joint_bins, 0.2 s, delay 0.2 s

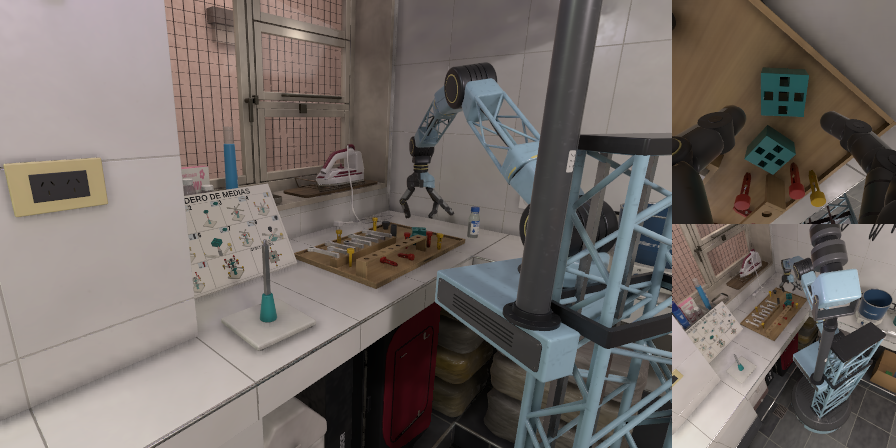R joints 4 47 -12 74 7 60 103, 852 -155 107, -2 -3 -100, -47 -88 4, 71, tips 0 -49 176, 30 124 158, 0 46 178, -30 124 158. Torso joints 501. Base. Camera -502 727 503, 90 -34 -27, -35 -94 1

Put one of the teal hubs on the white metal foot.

128 132 128 132 129 118 127 118 128 128 128 128 128 127 128 128 128 128 128 127 128 128 128 128
